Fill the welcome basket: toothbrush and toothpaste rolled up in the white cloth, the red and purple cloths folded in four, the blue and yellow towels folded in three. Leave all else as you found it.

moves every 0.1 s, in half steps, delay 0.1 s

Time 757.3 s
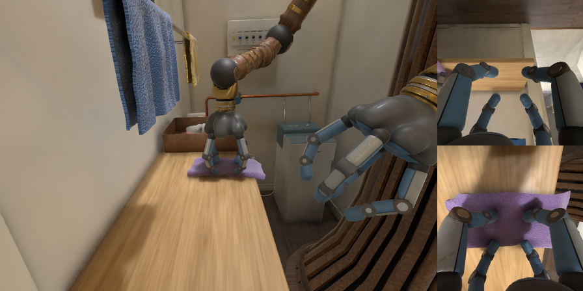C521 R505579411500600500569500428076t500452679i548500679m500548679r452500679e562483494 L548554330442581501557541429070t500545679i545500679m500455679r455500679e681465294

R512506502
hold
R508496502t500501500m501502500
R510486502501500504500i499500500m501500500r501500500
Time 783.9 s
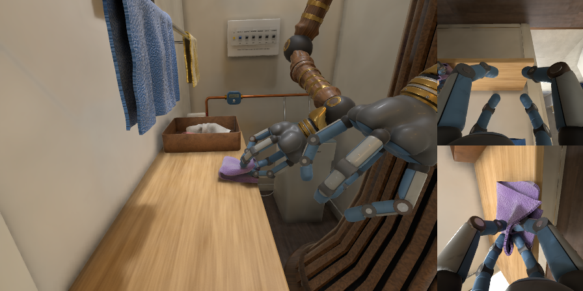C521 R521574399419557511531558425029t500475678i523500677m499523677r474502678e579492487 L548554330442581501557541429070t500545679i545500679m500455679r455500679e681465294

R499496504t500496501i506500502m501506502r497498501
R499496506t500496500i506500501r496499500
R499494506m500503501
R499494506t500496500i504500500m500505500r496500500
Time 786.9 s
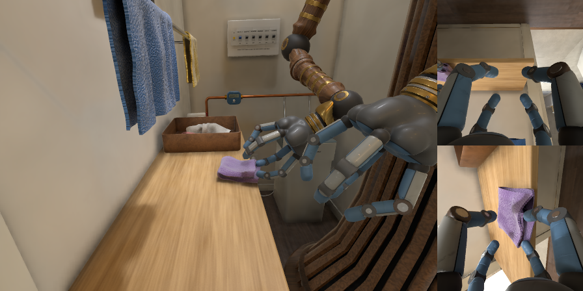C521 R528571402418557510531558424080t500450679i550500679m500550679r450500679e579491490 L548554330442581501557541429070t500545679i545500679m500455679r455500679e681465294

R524500505t500498500i502500500m500502500r498500500
R520502504
R518502504t500497500i503500500m500503500r497500500
R513504505m500503500r497500500e510504500
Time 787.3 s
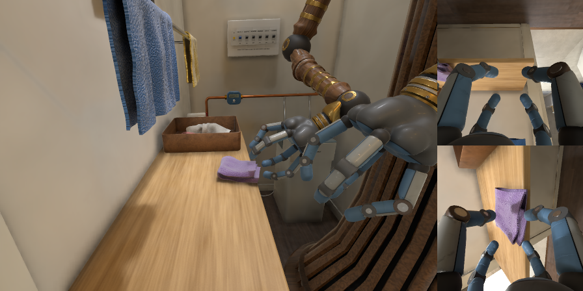C521 R532571402418557510531558424084t500448679i552500679m500552679r449500679e579492490 L548554330442581501557541429070t500545679i545500679m500455679r455500679e681465294

R509508506t500498500
R507512507t500497500i504500500m500504500r496500500
R509514508i503500500m500502500r497500500
R507516507t500495500i505500500m500505500r495500500
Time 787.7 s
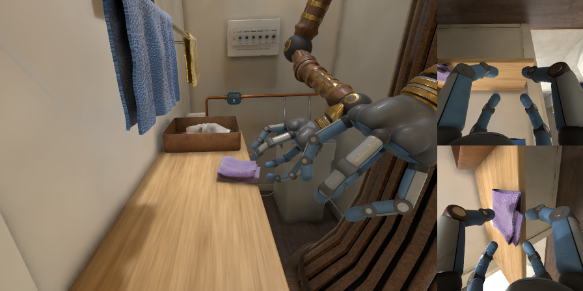C521 R534574403418557510530558424091t500445679i555500679m500555679r445500679e581492491 L548554330442581501557541429070t500545679i545500679m500455679r455500679e681465294

R505516507t500498500i502500500m500502500r498500500
R505514505t500495500i505500500m500505500r495500500
R505510505
hold
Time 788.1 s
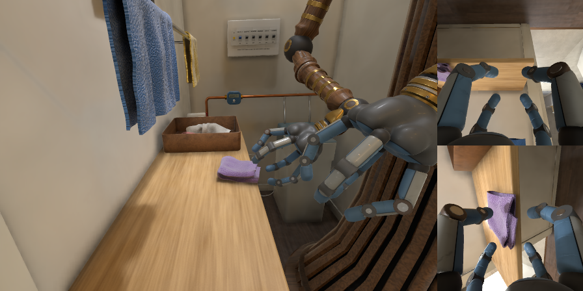C521 R535577404418557510531558424100t500440679i560500679m500559679r440500679e581492490 L548554330442581501557541429070t500545679i545500679m500455679r455500679e681465294

hold
hold
R500502500500502500500t500502500i498500500m500498500r502500500
R498502500t500503499i495500499m500496499r505500499
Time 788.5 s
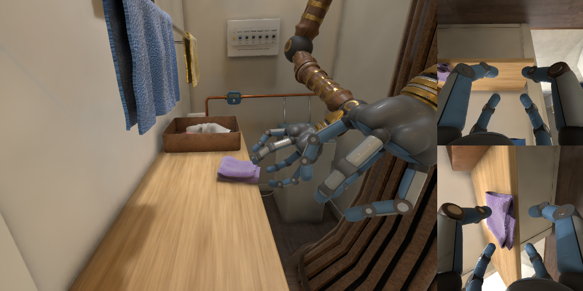C521 R535578405418557511530558424103t500439679i561500679m500561679r439500679e581492490 L548554330442581501557541429070t500545679i545500679m500455679r455500679e681465294

R498502500500500498500t500502500i498500500m500498500r503500500
R496504499500500498500t500504500i495500500m500495500r505500500
R494506499500502498500i496500500
R492506498t500504500i495500500m500495500r505500500
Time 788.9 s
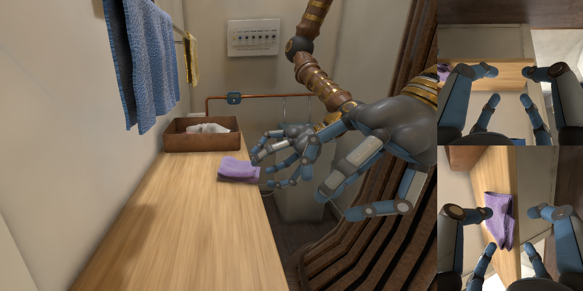C521 R533579404419558512530558424093t500443678i556500679m500556679r444500679e582493489 L548554330442581501557541429070t500545679i545500679m500455679r455500679e681465294

R492504500t500504500i496500500m500496500r504500500
R494504501498500498500t500504500i495500500m500496500r505500500
R491504502t500504500m500496500
R487502502t500502500i496500499r504500499
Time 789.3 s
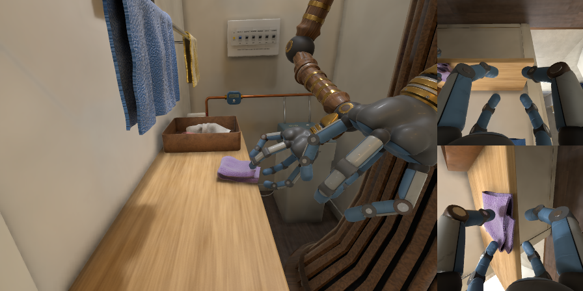C521 R531580404420559512531557424082t500449678i551500679m500551679r450500679e582493488 L548554330442581501557541429070t500545679i545500679m500455679r455500679e681465294

R485502501500500498500t500506499i491500498m500491498r510500498
R487502502t500503500i497500500m500497500r503500500
R489504502t500500501i500500501
R491504502t500503499i496500499m500496499r504500499
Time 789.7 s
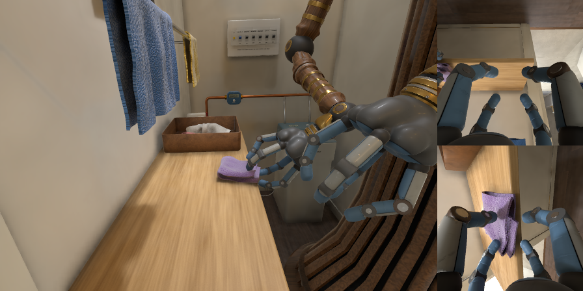C521 R528581404421560512531557424075t500452678i546500678m500547678r454500678e581493488 L548554330442581501557541429070t500545679i545500679m500455679r455500679e681465294

R495508503t500501501i500500501m500500501r499500501
R498512502t500502500i498500500m500498500r502500500
R498512502t500505499i493500498m500493499r507500498
R499508504t500510497i485500495m499486496r515500495
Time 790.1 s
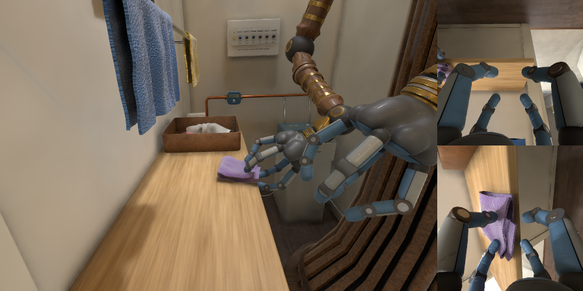C521 R527583404421560512531557424069t500454678i543500678m500543678r457500678e582493487 L548554330442581501557541429070t500545679i545500679m500455679r455500679e681465294

R504504503t500512496i483500494m500484494r517500494
Rt500510497i487500496m499485495r514500496
R506498501t500507498m499486495r511500497
R510498502t500506499i496500500m498486495r510501497
